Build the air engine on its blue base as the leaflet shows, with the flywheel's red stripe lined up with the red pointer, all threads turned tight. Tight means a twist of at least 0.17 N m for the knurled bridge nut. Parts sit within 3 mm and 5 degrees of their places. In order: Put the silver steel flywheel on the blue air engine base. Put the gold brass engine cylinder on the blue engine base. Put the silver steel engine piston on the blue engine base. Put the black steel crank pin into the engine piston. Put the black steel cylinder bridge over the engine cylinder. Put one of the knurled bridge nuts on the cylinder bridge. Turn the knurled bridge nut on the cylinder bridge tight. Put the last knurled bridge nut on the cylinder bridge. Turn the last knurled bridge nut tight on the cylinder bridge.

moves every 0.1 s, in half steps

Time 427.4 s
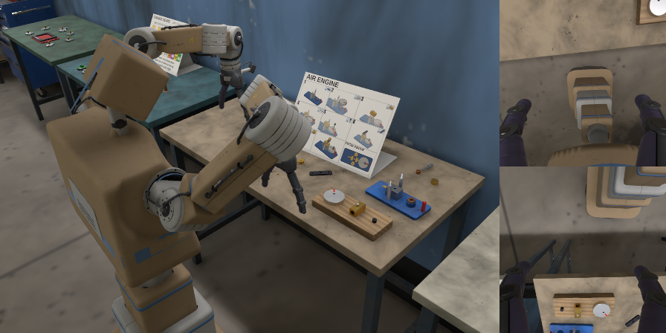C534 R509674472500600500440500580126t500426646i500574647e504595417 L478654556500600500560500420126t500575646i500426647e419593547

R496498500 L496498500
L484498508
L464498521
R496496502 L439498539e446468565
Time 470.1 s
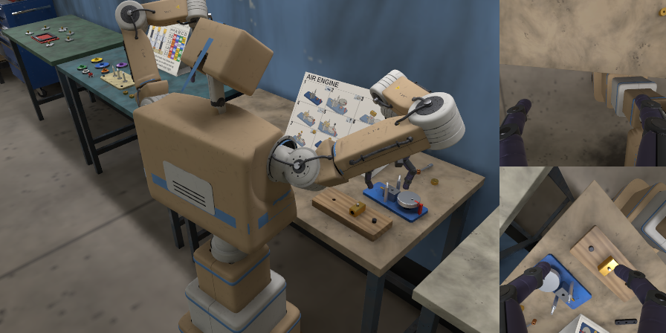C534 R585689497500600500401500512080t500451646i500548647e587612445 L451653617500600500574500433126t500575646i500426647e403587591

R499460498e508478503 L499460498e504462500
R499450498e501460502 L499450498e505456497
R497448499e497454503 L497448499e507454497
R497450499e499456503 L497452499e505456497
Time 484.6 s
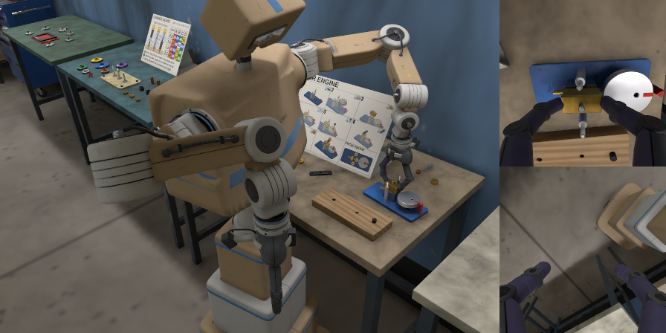C534 R500662387500600500498500600080t500451646i500548647e448585377 L603717535498600500557501418043t500529645i500469646e600616579

hold
L498496501
hold
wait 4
L498498501t500483495i500534490
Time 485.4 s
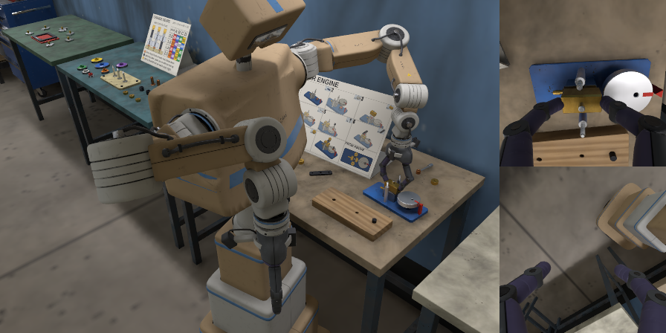C534 R500662387500600500498500600080t500451646i500548647e448585377 L603716535498600500557501418043t500529645i500469646e600616579

Lt500493502i500518498
Lt500518506i500492504
Lt500537502i500468502
Lt500540498i500461499
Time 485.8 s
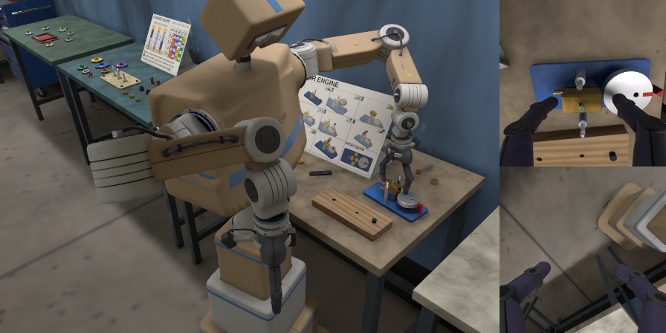C534 R500662387500600500498500600080t500451646i500548647e448585377 L603716535498600501557501418088t500556650i500451651e600616579

Lt500527496
L496498502t500512497i500482496
hold
hold
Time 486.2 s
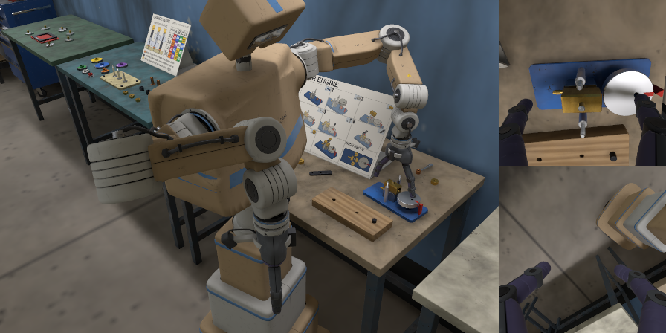C534 R500662387500600500498500600080t500451646i500548647e448585377 L603717535498600501557501418126t500574647i500427647e600616579

L500478504t500489499i500511499
L507460510
L529462530t500489499i500511499
L555474556502502499500t500492500i500511500
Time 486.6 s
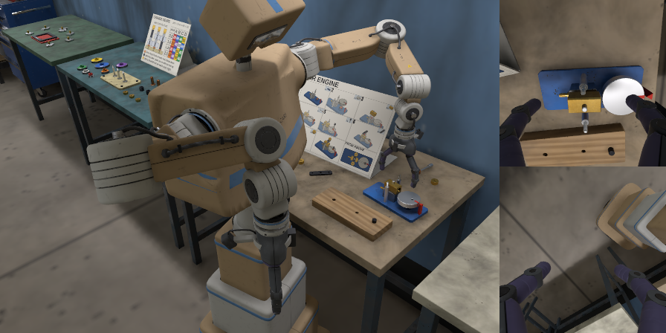C534 R500662387500600500498500600080t500451646i500548647e448585377 L608710540498600501556501417105t500562646i500440646e599613583

L568496572t500493500i500512500
L573514577499502498500t500494500i500512500
L577524581t500495500i500512498
L576526579501502497500t500494500i500512493
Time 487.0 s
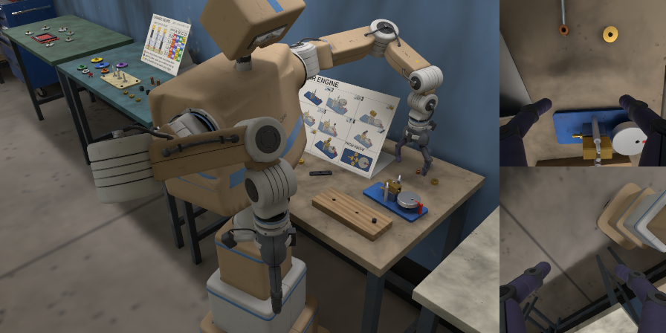C534 R500662387500600500498500600080t500451646i500548647e448585377 L624714556498600500555501417082t500554646i500455645e596615591

L575526576501504497500t500492500i500513488e504526498
L573526577t500491499i500512486e504530489
L573528577501502497500t500491496i500511491
L569526567t500492492i500510496
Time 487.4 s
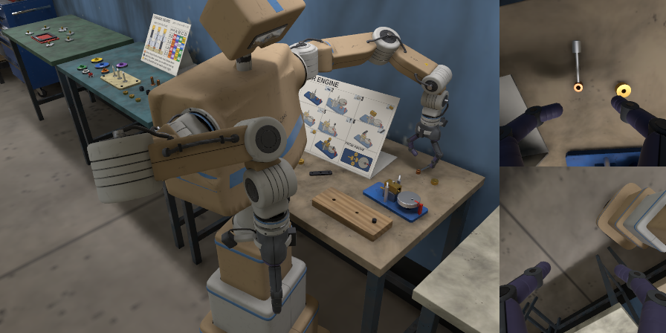C534 R500662387500600500498500600080t500451646i500548647e448585377 L640720573498600500554501416055t500542644i500471631e597620589

L549524550500502496500t500491489i500509499
L527522529t500489488i500506499
L510512513t500490492i500506500
Lt500493496i500505500
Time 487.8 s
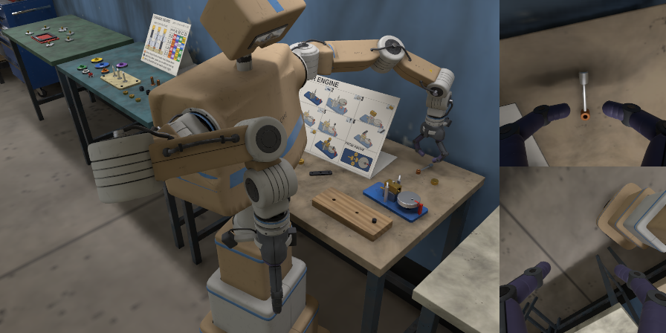C534 R500662387500600500498500600080t500451646i500548647e448585377 L646724579499600500553501415034t500529631i500479631e599625583

Lt500495499
Lt500495500
Lt500491500
Lt500495499i500504498
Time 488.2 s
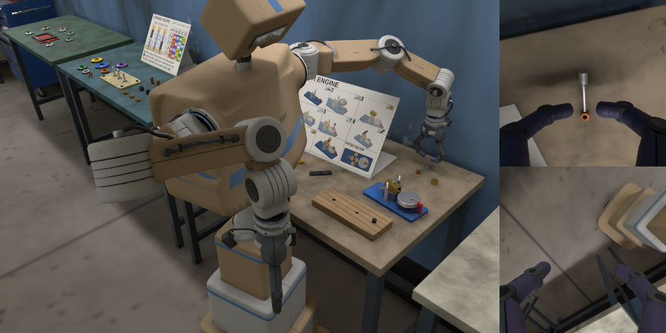C534 R500662387500600500498500600080t500451646i500548647e448585377 L646724579500600500553500415023t500521630i500482631e599625583

Lt500491496i500513493
L495506498t500499499i500503499
L493520494t500494497i500508496
L492532493t500502502i500492504
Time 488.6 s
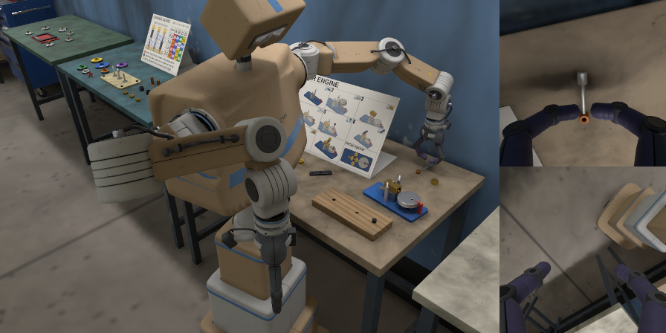C534 R500662387500600500498500600080t500451646i500548647e448585377 L646728578500600500553501415009t500516627i500490627e599627582

L493538494
L495538498
L496534500
L497522499
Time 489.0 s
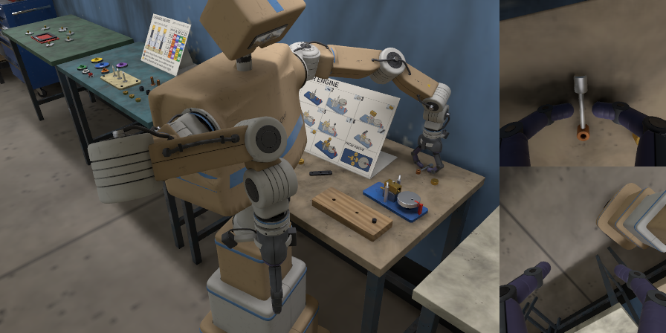C534 R500662387500600500498500600080t500451646i500548647e448585377 L645736578499600500553501415020t500519630i500482631e599633579

L498506501501500497500
hold
hold
Lt500495501i500504501
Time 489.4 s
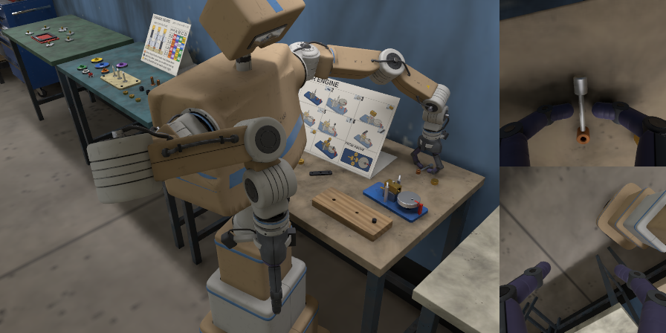C534 R500662387500600500498500600080t500451646i500548647e448585377 L645736578500600501553500415020t500518629i500482630e599634578

hold
Lt500495500i500505500
Lt500497500i500505500
Lt500498500i500505500
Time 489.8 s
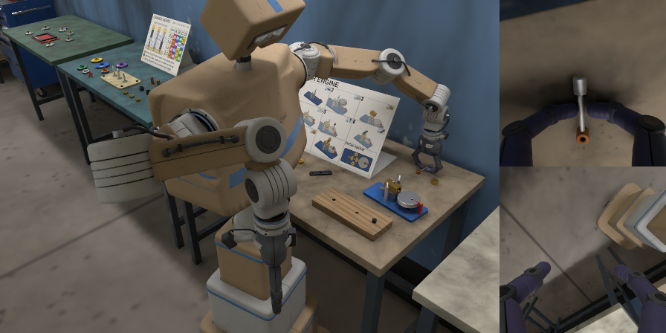C534 R500662387500600500498500600080t500451646i500548647e448585377 L645736578500600501553500415008t500512629i500488630e599634578

Lt500498501i500504501
Lt500497501i500504501
Lt500497501i500504501
L496498500t500501500i500501500
Lt500499499i500504498
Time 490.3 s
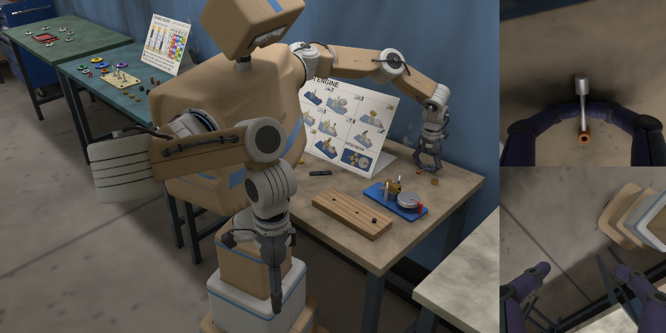C534 R500662387500600500498500600080t500451646i500548647e448585377 L645736578500600501553500415003t500511630i500491631e599634578

Lt500499498i500504497
Lt500497498i500505497
Lt500497499
L496496502i500504498
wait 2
L496494500500498500500
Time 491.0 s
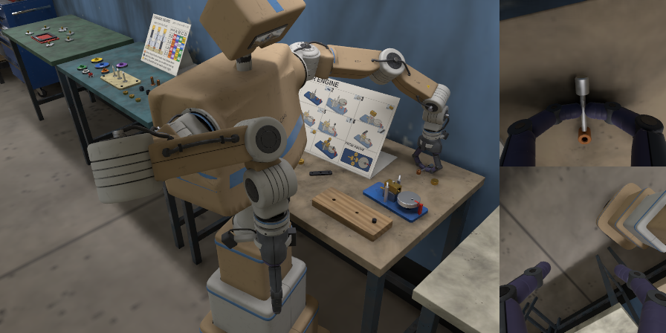C534 R500662387500600500498500600080t500451646i500548647e448585377 L645736578500600501553500415002t500510629i500492630e599634579

L491478491500492500500
L483458477499480498500
L466446450500458500500
L451438422498436501500
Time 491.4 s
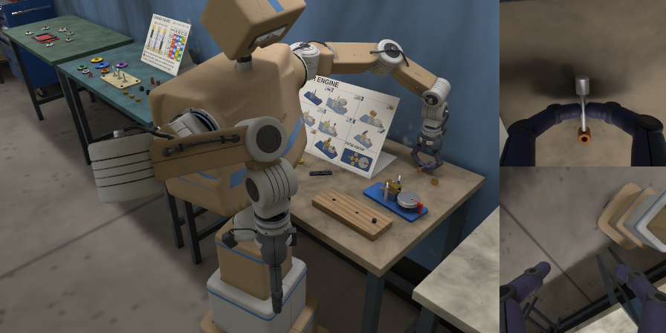C534 R500662387500600500498500600080t500451646i500548647e448585377 L642730572501600501567500425002t500510630i500492630e598628585

L443434405498424501500
L441434402501420502500
L442436403499420503500
L439440402499418503500
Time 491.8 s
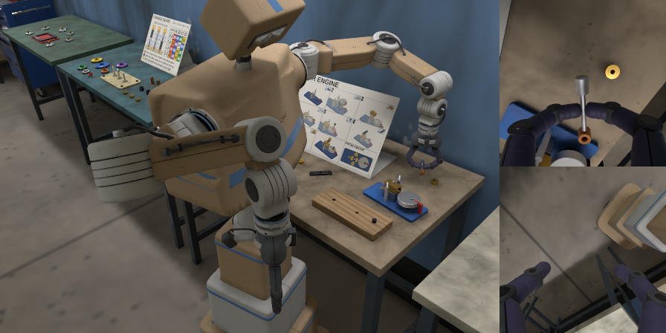C534 R500662387500600500498500600080t500451646i500548647e448585377 L630716551501600500597499474002t500510630i500492630e597623587

L439460401500416504500e521486446
L435482393500412504500e524482427
L437508397499414503500e522496419
L441526406499422503500e515518423
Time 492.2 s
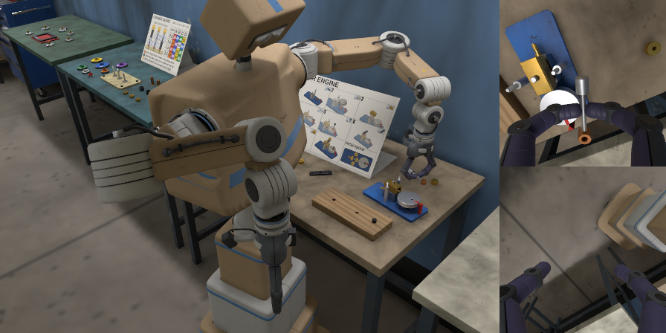C534 R500662387500600500498500600080t500451646i500548647e448585377 L618712529500600501593499536002t500510630i500492630e601620575

L459542440499448503500e508530441
L481544473498476501500
L494528496498492501500
hold
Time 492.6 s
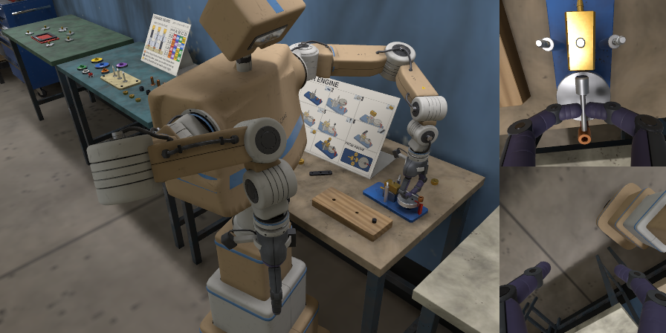C534 R500662387500600500498500600080t500451646i500548647e448585377 L613720521499600500581500558002t500510630i500492630e602626567

L498498501
hold
L498498501
L497502503501502497500
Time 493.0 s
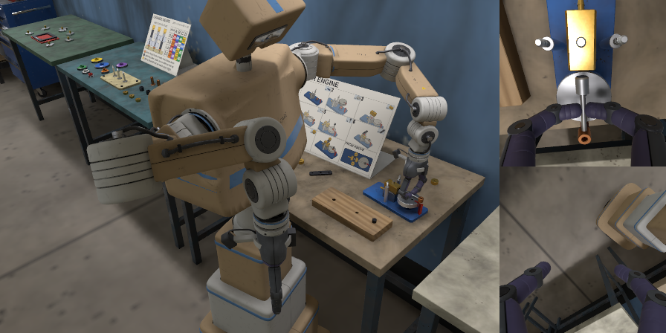C534 R500662387500600500498500600080t500451646i500548647e448585377 L613721521499600500581501558002t500510630i500492630e602626567

L495506504
L495506503501500497500
L495502504
L496500506
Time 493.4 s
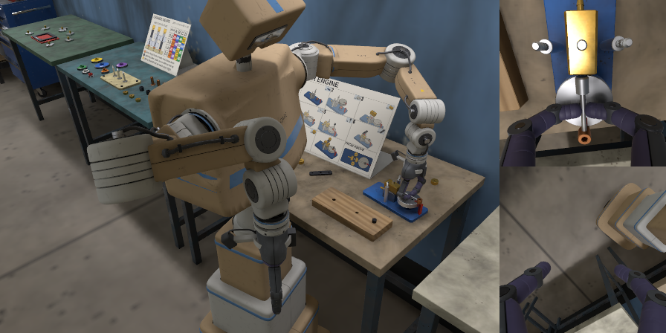C534 R500662387500600500498500600080t500451646i500548647e448585377 L612722521501600501582499558002t500510630i500492630e602627566

L494498507
L494498507
L493498508
L492498510
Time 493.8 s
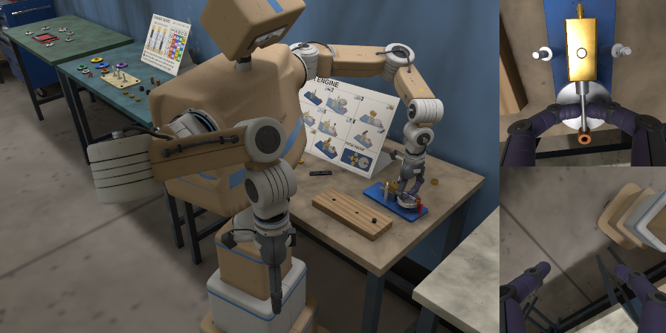C534 R500662387500600500498500600080t500451646i500548647e448585377 L611723523501600501582499558002t500510630i500492630e602627568

L492496510
L492496510
L492498510
L493498510
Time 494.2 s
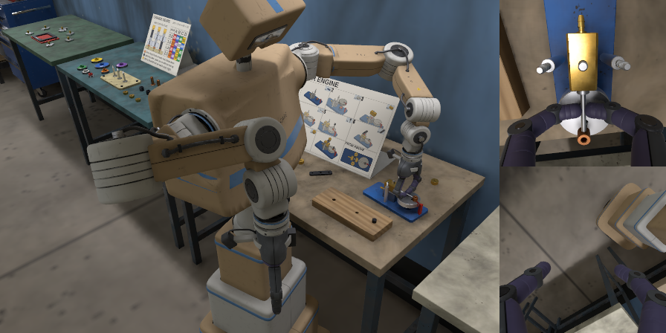C534 R500662387500600500498500600080t500451646i500548647e448585377 L610722525501600501582499558002t500510630i500492630e602627570

L493498510
L493496510
L493496508
L494498507
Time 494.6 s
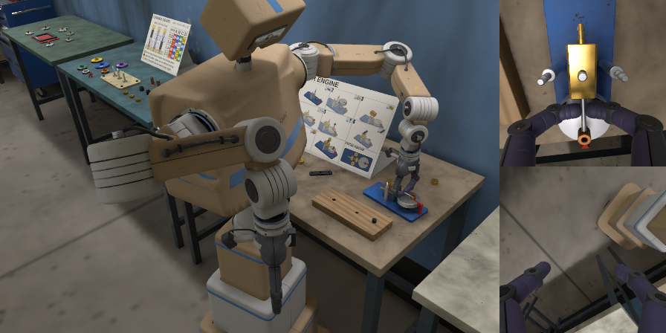C534 R500662387500600500498500600080t500451646i500548647e448585377 L609722526501600501582499558002t500510630i500492630e601627572

hold
hold
L498496501
Lt500497498i500504499
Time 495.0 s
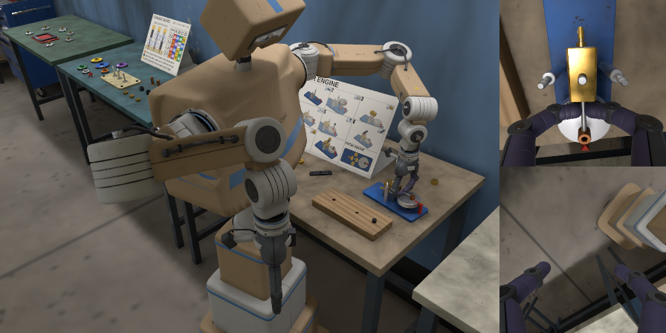C534 R500662387500600500498500600080t500451646i500548647e448585377 L608723527501600501582499558002t500510630i500492630e601627572

Lt500498499i500502500
Lt500499500i500501500
Lt500502500i500498499
Lt500504500i500496499
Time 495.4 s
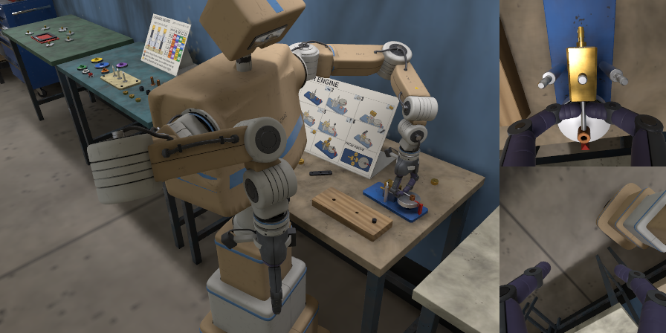C534 R500662387500600500498500600080t500451646i500548647e448585377 L608722527501600501582499558004t500511630i500491631e601627572

Lt500510500i500490499
Lt500510500i500489500
Li500492501
Lt500502500
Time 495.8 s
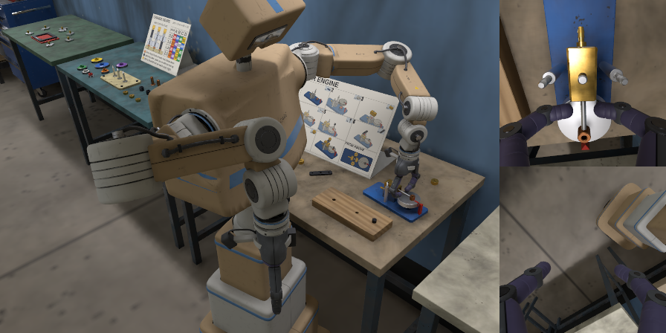C534 R500662387500600500498500600080t500451646i500548647e448585377 L608722527501600501582499558024t500521630i500481630e601627572

hold
hold
L498490501
L498470501
L485458491
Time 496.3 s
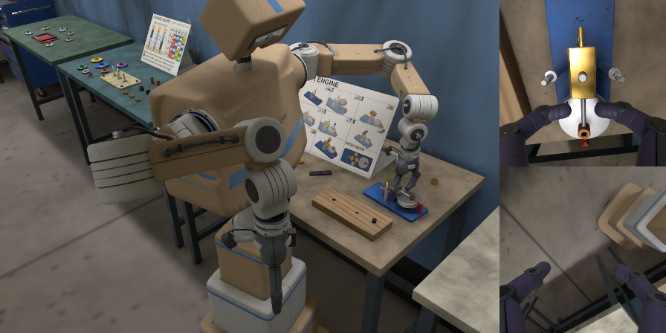C534 R500662387500600500498500600080t500451646i500548647e448585377 L608720527501600501582499558025t500521630i500480631e601625573

L462458469e506474475
L437472450501498502500e509476447
L421490435501498502500e508492426
L414508429499498503500e503504411
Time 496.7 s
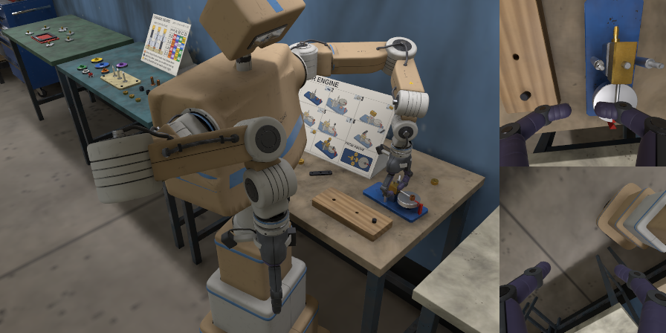C534 R500662387500600500498500600080t500451646i500548647e448585377 L597714516501600501581499559025t500521630i500479631e603622563

L415520431498498501500e497510407
L425524442498498501500e491514414
L449524462e489518439
L470518479e492522468
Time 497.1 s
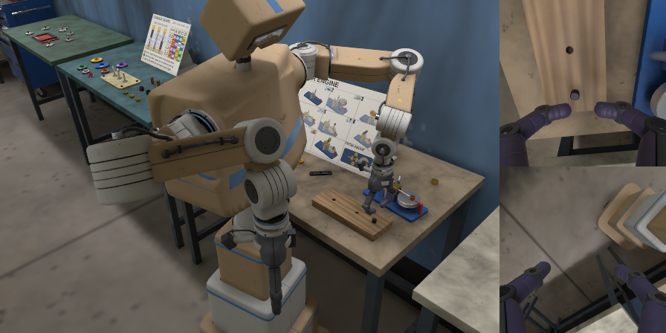C534 R500662386500600500498500600080t500451646i500548647e448585377 L582720504500600500580499560025t500521630i500479631e601624545

L488508492e497510488
Le499502498
hold
hold
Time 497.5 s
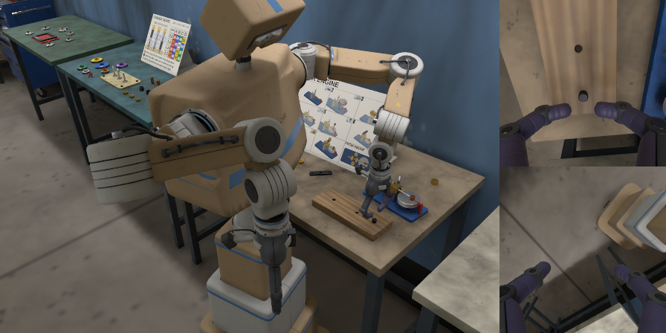C534 R500662387500600500498500600080t500451646i500548647e448585377 L580721502500600500580500560025t500521630i500479631e601626544

hold
hold
L501498506
hold
hold
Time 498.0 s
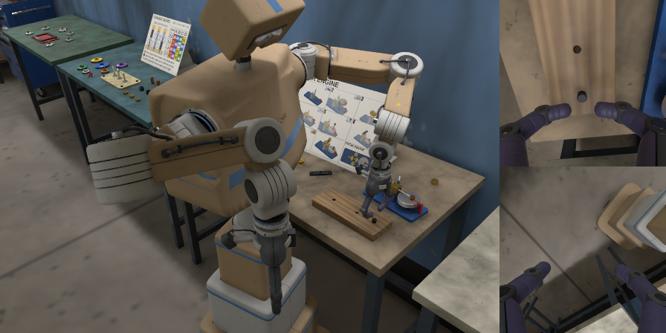C534 R500662387500600500498500600080t500451646i500548647e448585377 L581721503500600500580500560025t500521630i500479631e601626545

hold
L498514501
L497532499
L498536501
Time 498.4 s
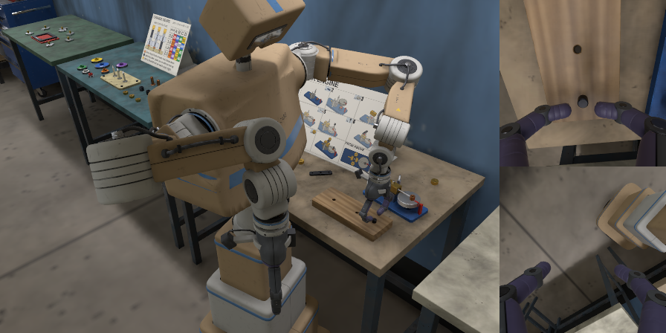C534 R500662386500600500498500600080t500451646i500548647e448585377 L580726502500600500580500560025t500521630i500479631e601628544

L498532501
L499518503500498500500
L499504503
hold
hold
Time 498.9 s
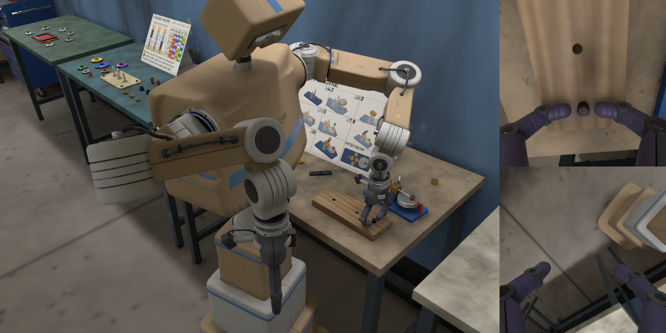C534 R500662387500600500498500600080t500451646i500548647e448585377 L580729502500600500580500560025t500521630i500479631e600632543

Lt500493500i500505500
hold
Li500505500
Lt500497500i500505500
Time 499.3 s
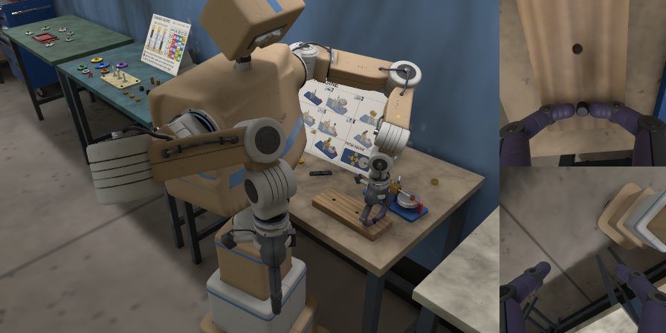C534 R500662387500600500498500600080t500451646i500548647e448585377 L580729502500600500580500560014t500515630i500484631e600632543

Li500505500
Lt500503500i500505500
Lt500501499i500502499
Lt500498498i500504497
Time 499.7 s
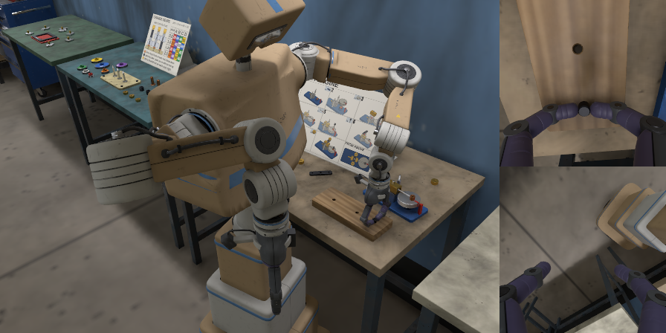C534 R500662386500600500498500600080t500451646i500548647e448585377 L580729502500600500580500560012t500516630i500488631e600631543

hold
Lt500495498i500504498
Lt500496499
hold
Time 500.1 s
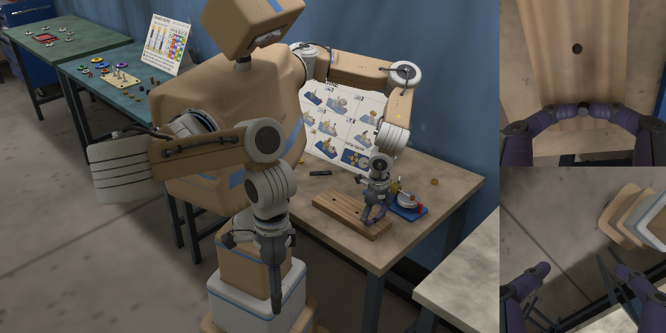C534 R500662387500600500498500600080t500451646i500548647e448585377 L580729502500600500580500560010t500514630i500488630e600632543

hold
L499478503
L503456505
L519444513500496500500
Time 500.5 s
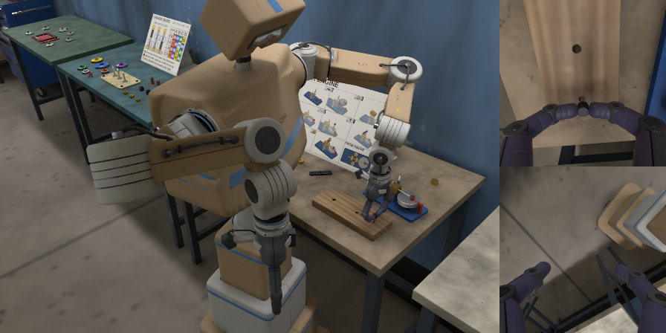C534 R500662386500600500498500600080t500451646i500548647e448585377 L581723503500600500580500560010t500514630i500488630e601629544

L542442525500492500500
L573446539500486500500
L598454550501480502500
L607462556501478502500e504468566
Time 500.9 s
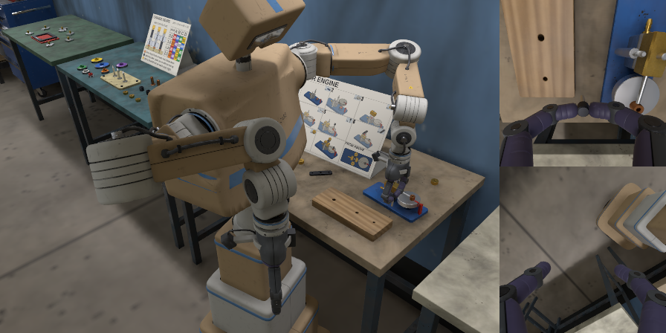C534 R500662387500600500498500600080t500451646i500548647e448585377 L598713511499600500572500570010t500514630i500488630e603621557

L602468554500480500500e501472555
L577482544499484498500e496484535
L550498527499490498500
L524504513
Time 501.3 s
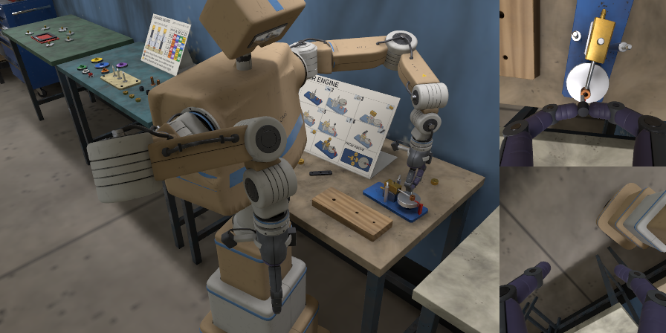C534 R500662387500600500498500600080t500451646i500548647e448585377 L613711519499600500564501576010t500514630i500488630e603617566

L507502506502498499500
hold
hold
hold
hold
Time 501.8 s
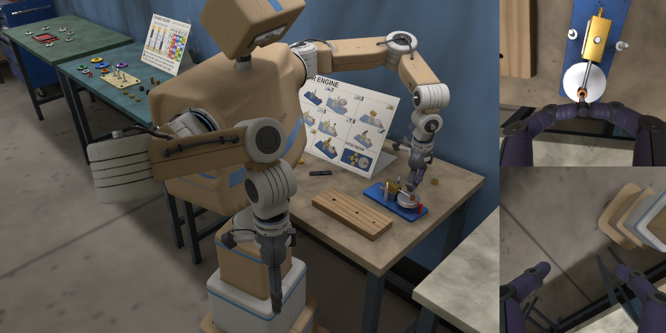C534 R500662387500600500498500600080t500451646i500548647e448585377 L614711520500600500564500577010t500514630i500488630e603617566

L497496499
hold
hold
L496498502
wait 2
L498500501
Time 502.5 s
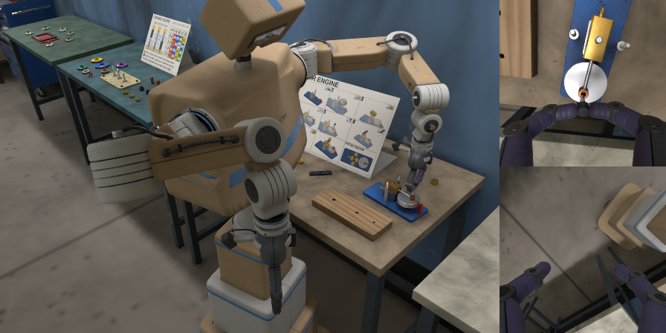C534 R500662387500600500498500600080t500451646i500548647e448585377 L613711519500600500564500577010t500514630i500488630e603617566

L496504502501500497500
L496506502504500494500
L496504502
hold
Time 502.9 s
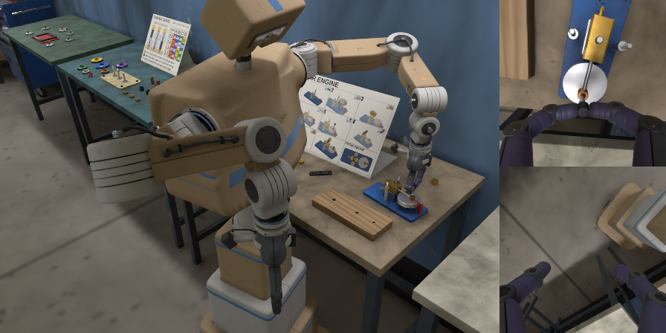C534 R500662387500600500498500600080t500451646i500548647e448585377 L613712519502600502564497577010t500514630i500488630e603618564

L499502503
L499504503
L498506501
L498506501
